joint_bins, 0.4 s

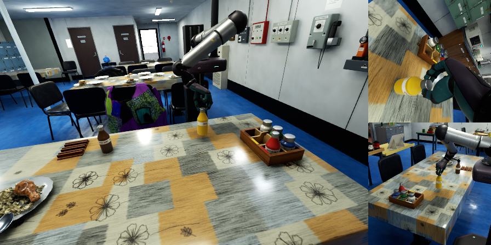R joints -15 76 -60 110 -70 -91 3, 471 -110 933, 30 -8 -95, 27 96 0, 21, tips 15 25 124, 24 61 125, 6 61 125, -10 40 59, -21 40 54. Torso joints 822. Base. Camera 1243 -358 1256, -88 16 -44, 21 98 -6

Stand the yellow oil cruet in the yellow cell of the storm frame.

128 128 128 128 128 128 128 18 128 128 128 128 128 128 128 128 128 127 129 126 127 129 125 128 128 128 128
